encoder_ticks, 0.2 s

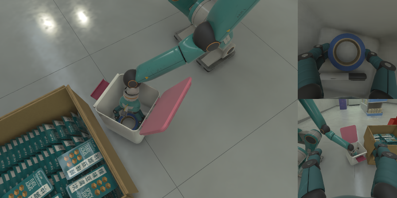R joints 56 47 13 104 114 -91 27, 518 -171 504, -10 95 -31, 99 11 -1, 126, tips 0 -75 146, 12 74 147, -12 74 147. L joints 64 2 0 51 -28 -53 159, 587 168 31, 34 25 -91, 60 -80 0, 83, tips 0 50 146, 12 -50 147, -12 -50 147. Torso joints 22. Camera 684 500 912, -24 -38 -89, -84 55 -1
2681,2584,2200,3231,3341,1009,2358,126,0,-75,146,12,74,147,-12,74,147,2775,2074,2042,2623,1724,1441,3856,83,0,50,146,12,-50,147,-12,-50,147,22

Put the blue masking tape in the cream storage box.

2681,2584,2200,3231,3341,1009,2358,126,0,-75,146,12,74,147,-12,74,147,2775,2074,2043,2625,1726,1440,3853,87,0,52,146,12,-53,147,-12,-53,147,22
